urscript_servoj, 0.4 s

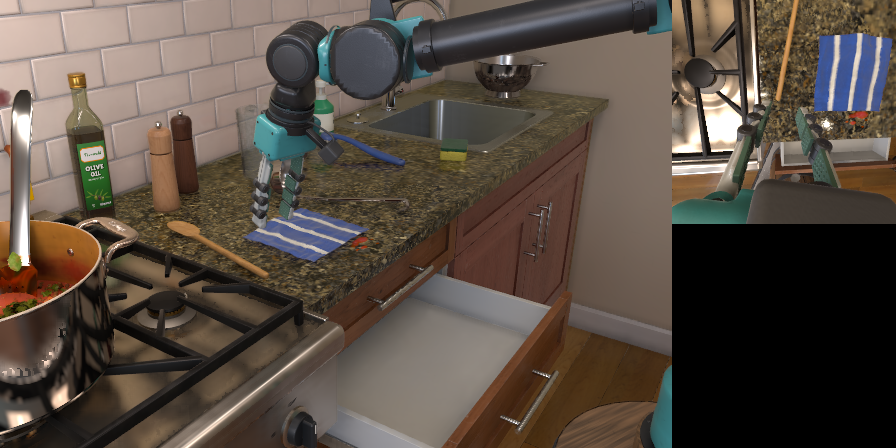R joints -40 14 104 -9 75 30, 734 357 1033, 29 5 -96, 20 -98 0, 39. Camera -126 761 1414, 79 -47 -39, -51 -86 0
servoj([-0.7045, 0.2431, 1.8100, -0.1500, 1.3147, 0.5230])
rq_move(169)

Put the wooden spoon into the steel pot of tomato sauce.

servoj([-0.7079, 0.2875, 1.8384, -0.1517, 1.2986, 0.5221])
